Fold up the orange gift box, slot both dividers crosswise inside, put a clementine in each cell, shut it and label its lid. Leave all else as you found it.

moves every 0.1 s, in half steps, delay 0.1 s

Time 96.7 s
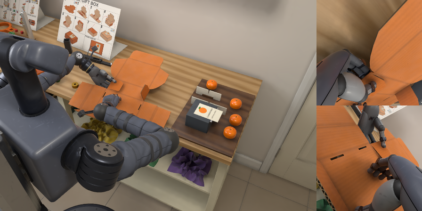C545 R449750495517593532492469595073t514502624i521590625m504590625r488590622l472592608e511704412 L449740536583503445484406469001t516459622i520442625m504442624r488442621l472444609e358717488

R514520508494502502500 L500490504515504488500t499498500i500503499m500502500
R514520508493502503500 L500488504515502488500t500499500i500502500m500501500
R514520508491502504500t501508501 L500490506515502490500i500501500r500501500l500501500
R514520508487502505500m500500502 L500494504515504490500t501500499i500500499m500500499r500499500l500499500
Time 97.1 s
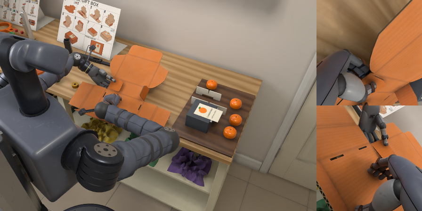C545 R450750495514594530493471595070t515504625i521590625m504589624r488590622l472592608e511703412 L449738535582503443475412459004t515460623i520441625m504441625r487441622l472443610e357718486

R513522506485504506500t501505500 L498496505515504490500t501502500i500499499m500499499r500498499l500498500
R513522506484504504500 L497496503513504490500t501500500i500503499m500502499r500501499l501501499
R513524506482502505500t501502500 L497496503514506492500t500501500i500503499m500502499r500501499l501500499
R512524504481502505500t500498500m499501503 L496498501514506492500t500510500i500497499m501496498r501494499l501489499
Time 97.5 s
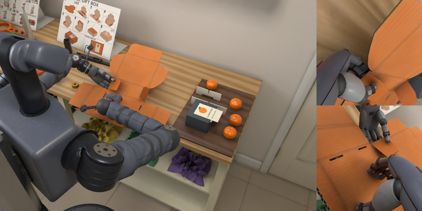C545 R450750496511596524494477597064t516509625i521589625m504588624r488590622l472592608e512702413 L448738535581504441467420450011t515462623i520435626m504436626r487438622l471441610e356720484

R512526504479504506500t499495500m499502503e499486509 L496498501514506492500t500515501i500494499m501493498r501493499l501487499
R512526504479504506500t499495499m499502503 L494498500514506492500t500513501i500498499m500497498r501494499l501490499
R511526502477502507500t499495499m499503503 L492502497515506494500t500512501i501495499m500494499r500490499l501490500
R511528502477502507500m499504503 L493504494515506494500t500507501m500495499r500491499
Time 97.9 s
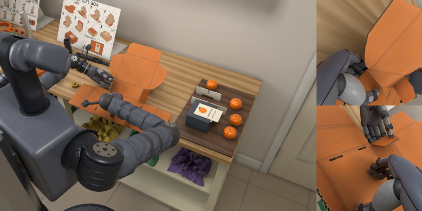C545 R450750497506599515495486599067t515507625i521590625m504588625r488590622l472592608e512699414 L447737535578506438460428443035t515476624i520425626m504426625r488428621l472428609e356720483

R511528500477502507500t499496500m499504503 L493504494515506494500i501499499r500493500l500496500
R510528498479502506500m499505502 L493504492517508493500t500506500i501498499m500496498r500494500l500494500
R510530498482502505500t499496500m499505502 L490502491518508491500r500498501l500495500
R509530496484502502500m499506502 L487504490518510491500t500504500r500500501
